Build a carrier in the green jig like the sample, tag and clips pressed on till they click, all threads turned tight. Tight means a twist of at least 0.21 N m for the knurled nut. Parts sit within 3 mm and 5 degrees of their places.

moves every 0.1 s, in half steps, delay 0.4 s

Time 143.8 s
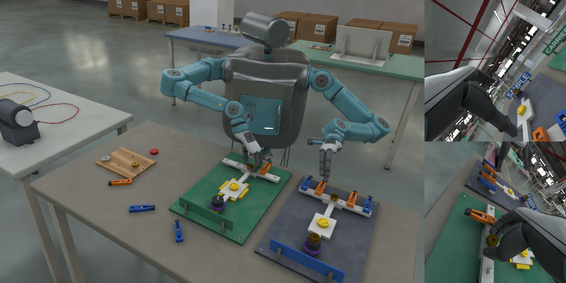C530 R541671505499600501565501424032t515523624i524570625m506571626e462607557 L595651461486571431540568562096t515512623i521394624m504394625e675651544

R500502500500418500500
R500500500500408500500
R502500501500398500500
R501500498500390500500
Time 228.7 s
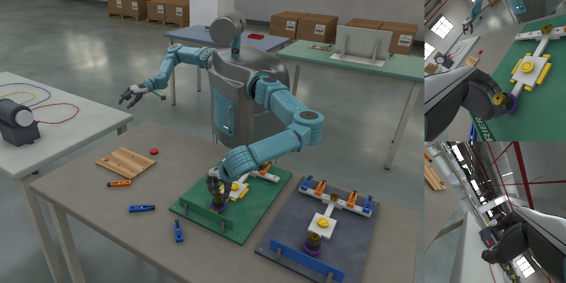C530 R397657612434571475456437436029t515517624i515577625m506544574e454620710 L509665454502600499574498433031t515476624i524430625m506430625e585612475

hold
L498500499500500500500
L500500500
hold
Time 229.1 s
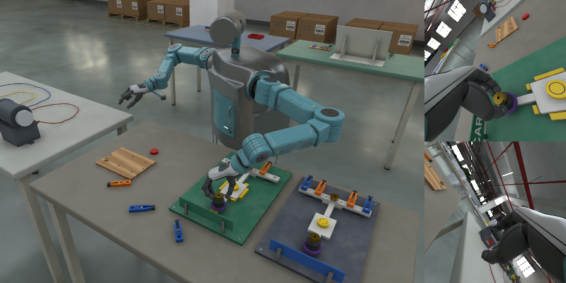C530 R397657612434571475456437436029t515517624i515577625m506544574e454620710 L509665454501600500600499491032t515477624i524430625m506429625e596613480

Li500501500m500501500
L499500502t500494500i500505500m500507500
L501502503499500502500t500491500m500504500
L501502503t500494500i500505500m500505500
L501502503500502500500i500499500m500499500
Li500502499m500502499
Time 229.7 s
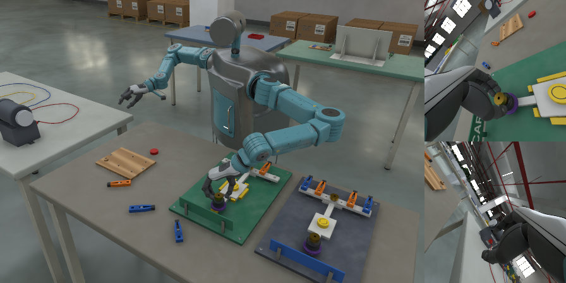C530 R397657612434571475456437436029t515517624i515577625m506544574e454620710 L509665454501600500600499491030t515476624i524431625m506431625e596613480

Lt501488497i499508498m500507498
L500500500500502500500t502478492i498513496m500512495
L500500500500506500500t503476491i498513496m500513495
L500500500500536500500t503476491
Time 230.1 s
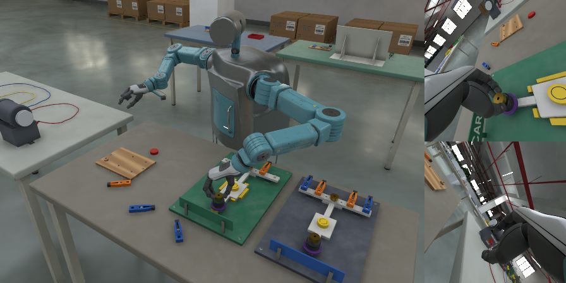C530 R397657612434571475456437436029t515517624i515577625m506544574e454620710 L509665454500600500600500491023t515471624i524433625m506433625e597613481

L500500500501574498500i498513496
L500500500501598498500m500513495
L501500503500604500500t500477491
L501500503499574502500t497479491i498512496m500512495
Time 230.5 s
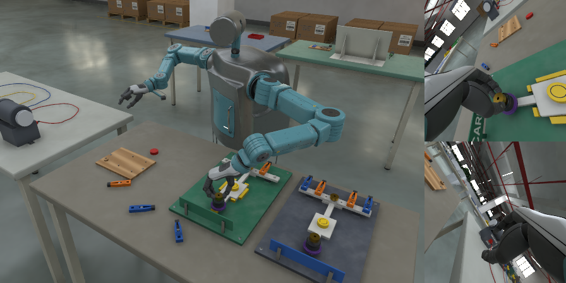C530 R397657612434571475456437436029t515517624i515577625m506544574e454620710 L509665454500600500598500480018t516468624i524435625m506435625e595613479

L502498501500532500500m500511496
L502498501t495477490i498512496
Lt494477491
L502500501498502499500
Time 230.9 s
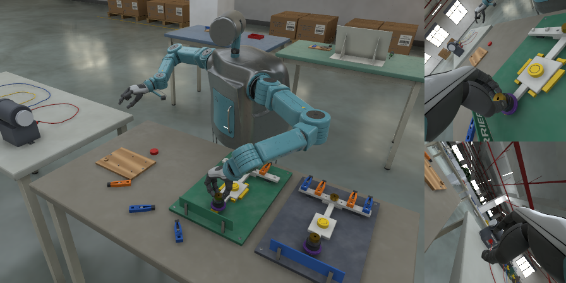C530 R397657612434571475456437436029t515517624i515577625m506544574e454620710 L509665454499600500566501425017t521468623i524436625m506436624e580612473

L502500501498526499500
L503498499499556497500
L501500498499572497500t493477491m500511495e431490487
L501500498499574497500
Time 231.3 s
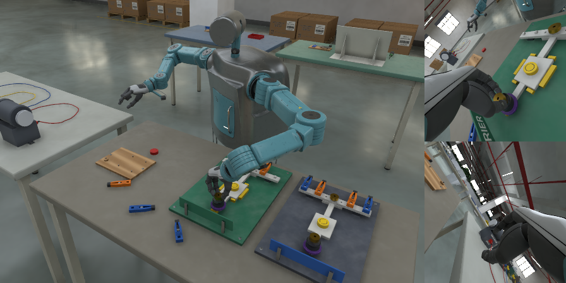C530 R397657612434571475456437436029t515517624i515577625m506544574e454620710 L509665454500600500563500422017t520468623i523436625m506436625e579612473

L501498498498552499500
Lt490478491
L503500499500506500500
hold
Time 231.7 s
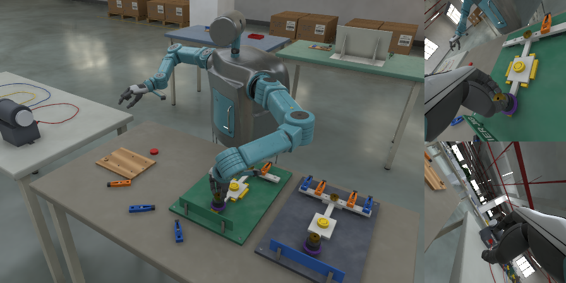C530 R397657612434571475456437436029t515517624i515577625m506544574e454620710 L509665454500600500522500402017t521467623i523435625m506436625e566611470

Lt488478491i499513496
Lt490481493i499511497m500509496
Lt495492498i500505499m500504499
Lt500501500i499500500m500499500
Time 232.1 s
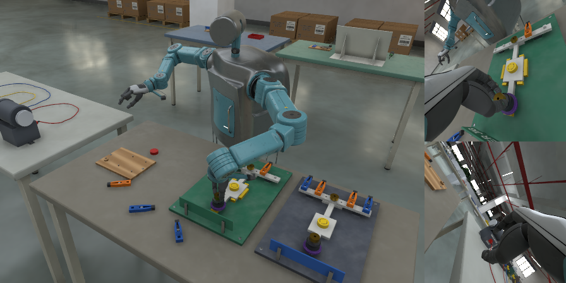C530 R397657612434571475456437436029t515517624i515577625m506544574e454620710 L509665454500600500513500401017t522467623i523435625m506436625e564611470

L503500499498500499500i500499500
Lt500502500i500498500m501498500
L501494498t499502500i500498500m500498500
L500488500t499505500i500496500m500496500
L500482500t496508501i500495500m501495500
L500476500t495507501m501495500
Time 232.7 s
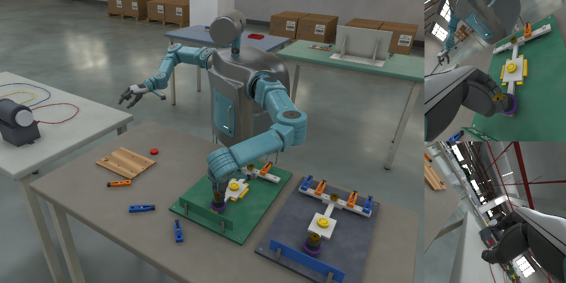C530 R397657612434571475456437436029t515517624i515577625m506544574e454620710 L509665454500600500513500401020t523469623i523433625m505434625e564611470

L500482500t495505501i500499500m501498500
L500492500t496503500
hold
hold
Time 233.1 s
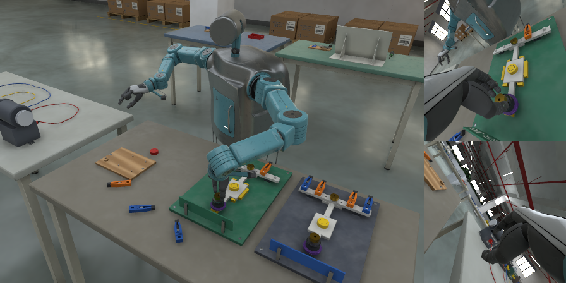C530 R397657612434571475456437436029t515517624i515577625m506544574e454620710 L509662454500600499513499401030t520474624i524429625m506429625e564610470

hold
hold
hold
L497500501
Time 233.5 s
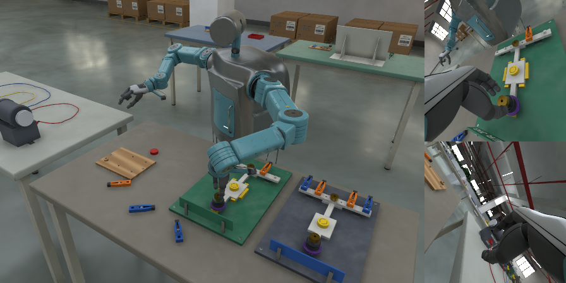C530 R397657612434571475456437436029t515517624i515577625m506544574e454620710 L509661454500600499513499401035t515478624i523428625m506428625e564610470

hold
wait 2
L483496514488498511500
L463492530475494526500
L445488548461494538500
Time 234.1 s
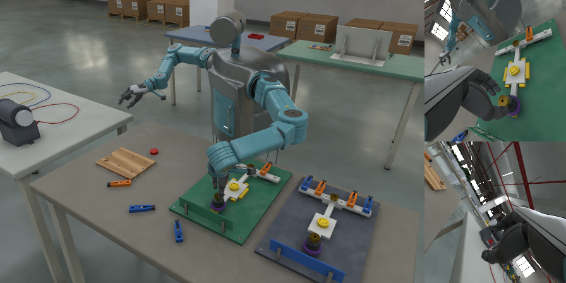C530 R397657612434571475456437436029t515517624i515577625m506544574e454620710 L509661454500600499513499401035t515479624i523428625m506428625e564610470

L432490556452496546500
L432492556453500544500
L438494550459502538500
L453496538468504530500
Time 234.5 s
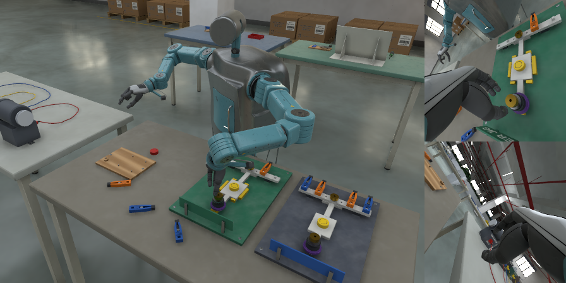C530 R397657612434571475456437436029t515517624i515577625m506544574e454620710 L501659459485597482517485403035t515479624i523428625m506428625e573610471

L466498527476504522500
L483498516486504510500
hold
hold
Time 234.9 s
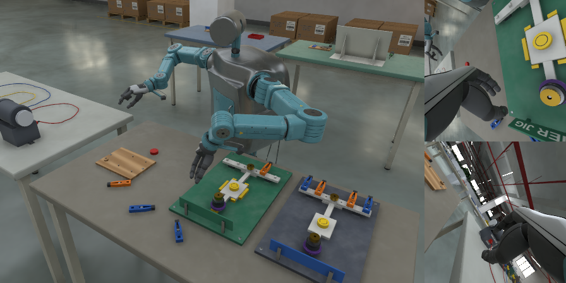C530 R397657612434571475456437436029t515517624i515577625m506544574e454620710 L487657468460580455523461411035t515479624i523428625m506428625e579610473

hold
Lt500501500i500498500m500501500
Lt500508502i499490502m499508496
Lt500520502i496478502m499524477
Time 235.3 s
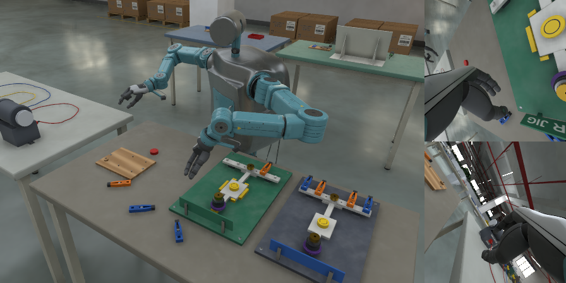C530 R397657612434571475456437436029t515517624i515577625m506544574e454620710 L485657470455575451524457413035t515479624i523428625m506428625e579610473

Lt500528499i495473499m499526462
Lt500526497i496476497m499517461
Lm500506472
Li496493498m501503488
Lm501501493
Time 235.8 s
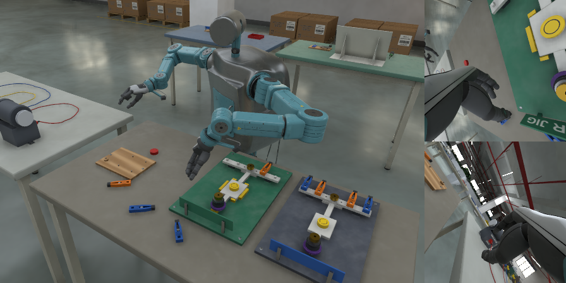C530 R397657612434571475456437436029t515517624i515577625m506544574e454620710 L485657470455575451524457413051t515496626i522409628m506450604e579610473

Li497500500
L496500501500496500500t500497501i499508502
L484498505504478499500t500492502i499512502m500500499
L467498511509456497500t500489501i500511501
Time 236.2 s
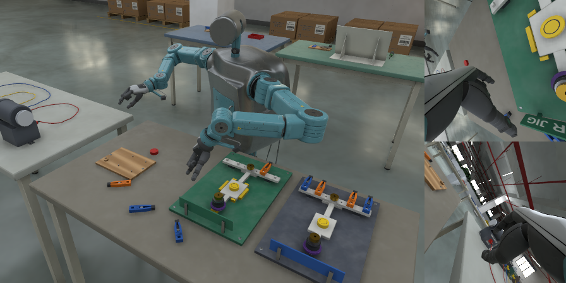C530 R397657612434571475456437436029t515517624i515577625m506544574e454620710 L485657470455575451524457413072t515512623i517394624m506457577e579610473

L449496516514432494500t500489501i500511500e433484486
L436494518518418495500t500489500i500510500e412476487
L431494518520410498500t500490500i500511500
L434496517521408500500t500490500i500511500
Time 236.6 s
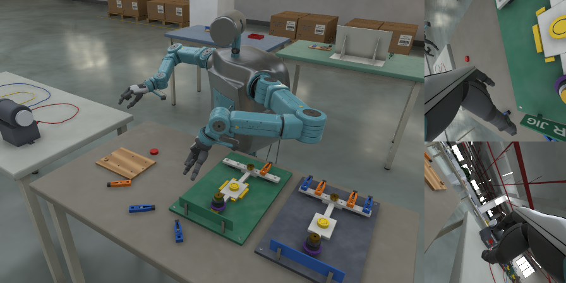C530 R397657612434571475456437436029t515517624i515577625m506544574e454620710 L482657471465577447537459417059t515505625i515405626m506456574e575610472

L434496517522408503500t500490500i500511500
L433498515521408507500t500490500i500512500e409482511
L433498515520408510500t500491500i500505500
L435498513517408514500t500491500i500506500
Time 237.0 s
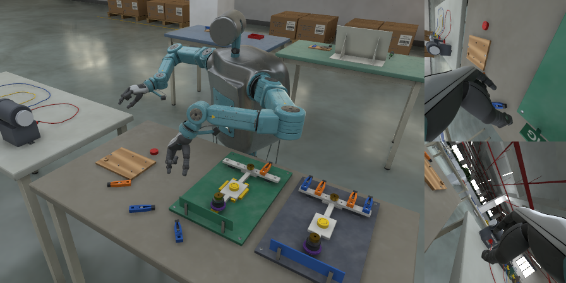C530 R397657612434571475456437436029t515517624i515577625m506544574e454620710 L469656474502585447580467450040t515493625i515418626m506456574e556606470

L439500515516408515500t500491500
L439502515513408519500t500496499i500510498m500500499
L439504515511410520500i500502500m499500500
L439506515506410521500t500496499i500504499m499500500e423500539
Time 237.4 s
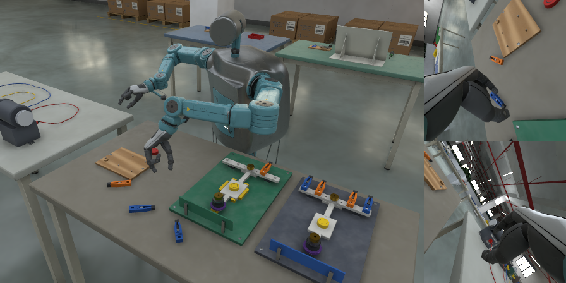C530 R397657612434571475456437436029t515517624i515577625m506544574e454620710 L456656478525592470597476508025t515482625i515428626m506457574e537603473

L441508515504408522500t500487498i501510498m500500498e423500545
L443510516499408523500t500501500i500499500m501500500e418506554
L442516518495410522500t499502501i499495501e419512565
L442522520492412520500t500505501
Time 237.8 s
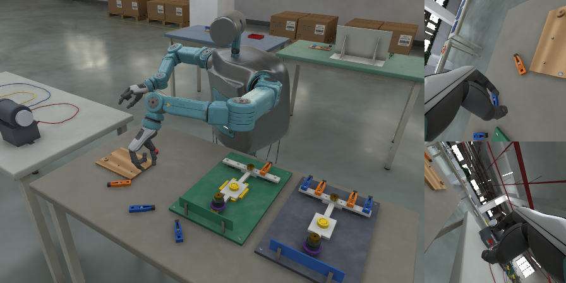C530 R397657612434571475456437436029t515517624i515577625m506544574e454620710 L443657482524597496573485566017t515477624i516433625m506457574e520604480

L446534519490420520500
L455544515491432516500i500499500
L474548509493458508500
L491544503497482503500
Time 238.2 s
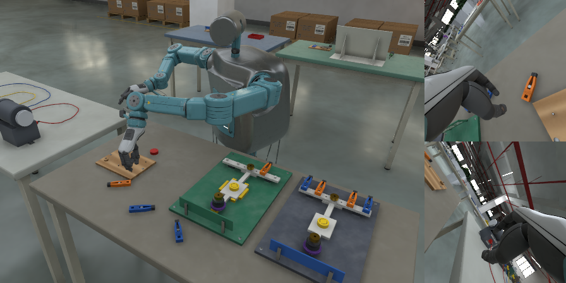C530 R397657612434571475456437436029t515517624i515577625m506544574e454620710 L430660486508600504517495598016t515475624i515432625m507457574e502606494

L498528499
hold
hold
hold
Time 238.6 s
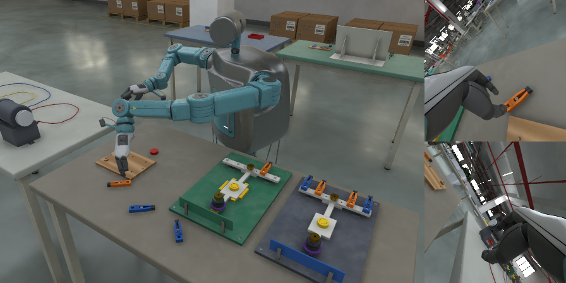C530 R397657612434571475456437436029t515517624i515577625m506544574e454620710 L423670489500600501484499599016t515475624i515431625m507457574e492614508

L501514498498502499500
L501526498
L500534500
L498532499
L499528502
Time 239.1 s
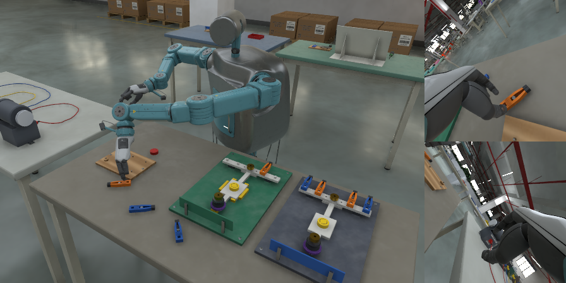C530 R397657612434571475456437436029t515517624i515577625m506544574e454620710 L423671488500600500484500599016t515475624i515431625m507457574e492615508

L500520500
hold
L500504500
hold
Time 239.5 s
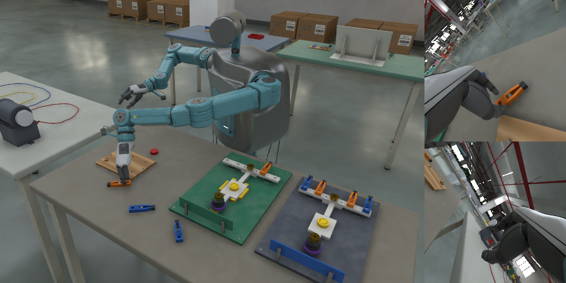C530 R397657612434571475456437436029t515517624i515577625m506544574e454620710 L423678488500600500485500599016t515475624i515431625m507457574e492619509

hold
L500498500t500498500i500503500
L500496500t500496500i500505500
Lt500496500i500505500
Lt500496500i500505500
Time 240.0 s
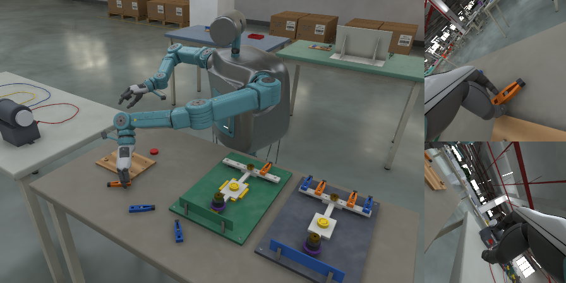C530 R397657612434571475456437436029t515517624i515577625m506544574e454620710 L423680488500600500485500599016t515475624i515431625m507457574e492620510

Lt500496500i500505500
Lt500501500i500501500
Lt500493498i501508497m500500499
Lt501484495i503516494m500500497
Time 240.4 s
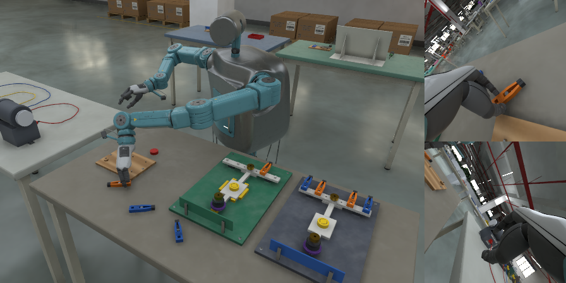C530 R397657612434571475456437436029t515517624i515577625m506544574e454620710 L423679488500600500485500599010t515471624i515436626m507457574e492620510

L500496500t502478493i504521492
L499490502i503519493m500500497
L500482500t502479493i503520493m500500497
L500474500498502499500m500500497
L506456506491512501500m500500497e513468471
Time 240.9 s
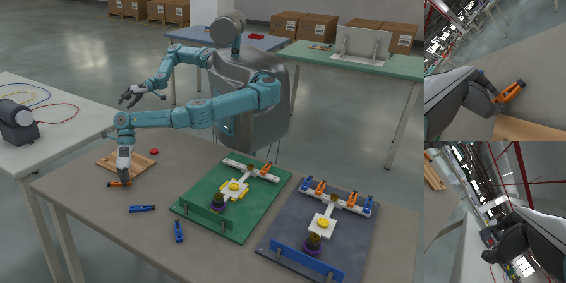C530 R397657612434571475456437436029t515517624i515577625m506544574e454620710 L423679488500600500485500599008t515470624i516439625m507456572e492619510

L513442512482524505500e528456450
L522446515472536508500i502520492m500500497e540458439
L529456522467544513500e546464441
L532466525464552516500
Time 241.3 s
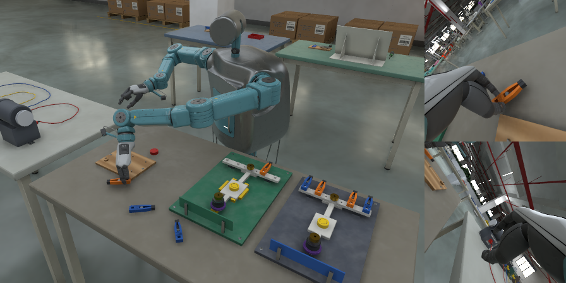C530 R397657612434571475456437436029t515517624i515577625m506544574e454620710 L423675488500600498486502599007t515470624i517439625m507456569e493616507

L536472526462558522500t503479493m500499497
L540478527463562526500
L542482528466564529500e570486444
L538488525470562528500e570492450
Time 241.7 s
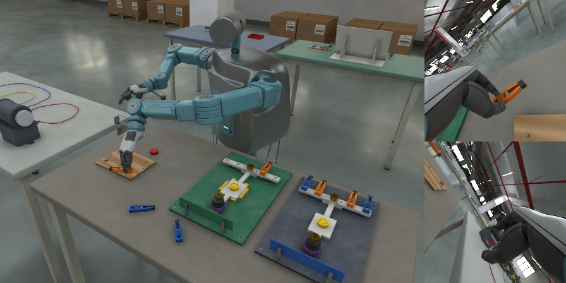C530 R397657612434571475456437436029t515517624i515577625m506544574e454620710 L428664491489597478513523596007t515470624i515439625m507456566e503607494

L533492521477554526500e562500461
L526494517484544524500e559512466
L519498512488534519500e553526470
L513500506492522512500e539528481
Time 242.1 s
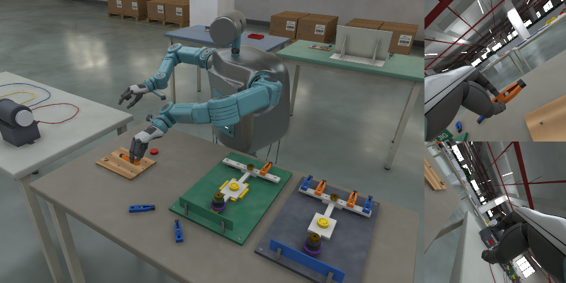C530 R397657612434571475456437436029t515517624i515577625m506544574e454620710 L435658496457583466545553572007t515470624i515439625m507455563e517605482

L506500502496510505500
L499498502
hold
hold
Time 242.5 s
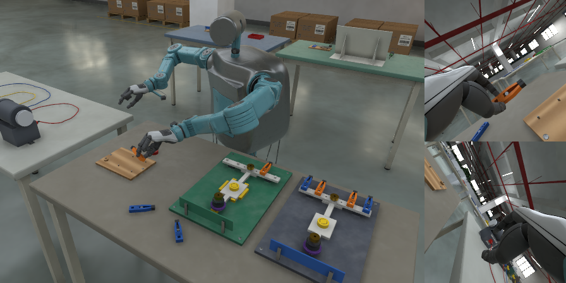C530 R397657612434571475456437436029t515517624i515577625m506544574e454620710 L439657499435571473553568550007t515470624i515439625m507455563e528608476

B499502500
B495507498
B488516495
B482525493
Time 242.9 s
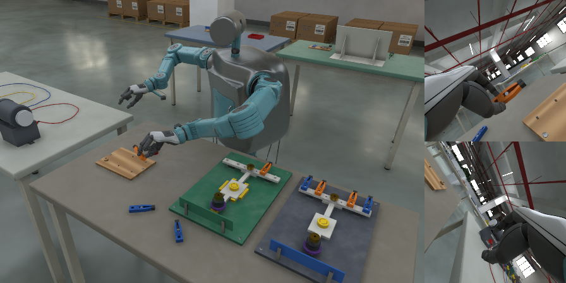C530 R397657612434571475456437436029t515517624i515577625m506544574e454620710 L440657500434570474554569548007t515470624i515439625m507455563e529609476

B477533490
B472540488
B469546487
B466550486
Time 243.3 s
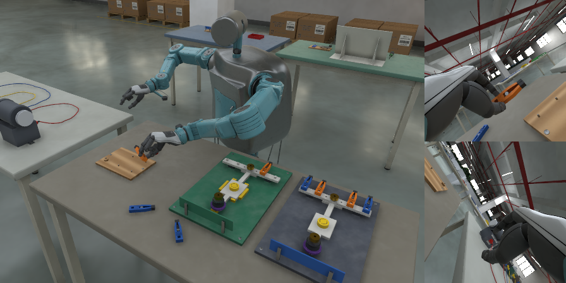C530 R402657611434571475456437437029t515517624i515577625m506544574e463620707 L443657498433570474554569548007t515470624i515439625m507455563e534609472

B464552485
B463552484
B464552484
B466550485
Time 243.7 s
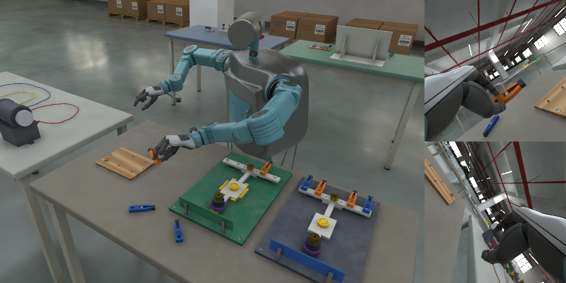C530 R422657606433571478453437438029t515517624i515577625m506544574e488620699 L459657491432570477556569546007t515470624i515439625m507455563e550609461

B468547487
B471542488
B475535489
B480528491
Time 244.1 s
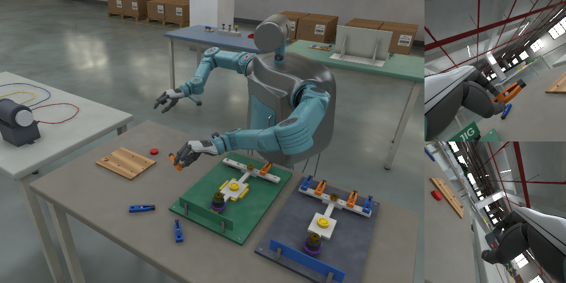C530 R448657598432571481450437441029t515517624i515577625m506544574e517620689 L479657482431570480558569543007t515470624i515439625m507455563e567609448

B486520494
B492511497
hold
hold
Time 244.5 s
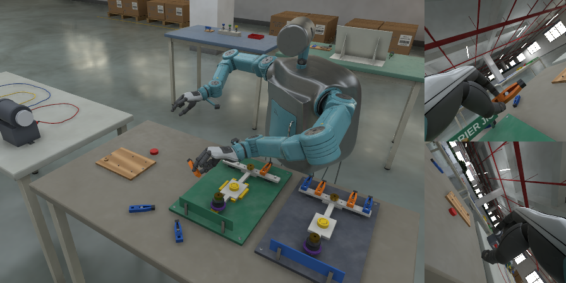C530 R467657591431571484448437442029t515517624i515577625m506544574e538620680 L494657474431570483559569541007t515470624i515439625m507455563e580609438

hold
hold
hold
hold
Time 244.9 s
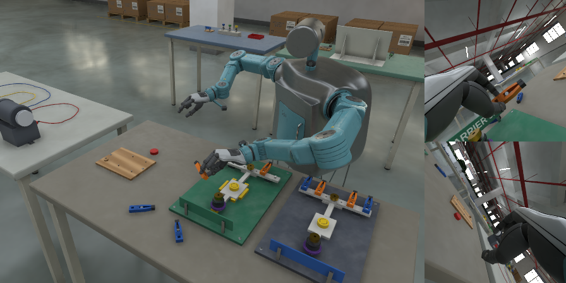C530 R471657590431571484448437443029t515517624i515577625m506544574e541620679 L497657473430570483560569540007t515470624i515439625m507455563e582609436

L517496520504516489500
L536494540506532475500e550480474
L554490561506548462500e565470472
L566490577502560454500e563446478
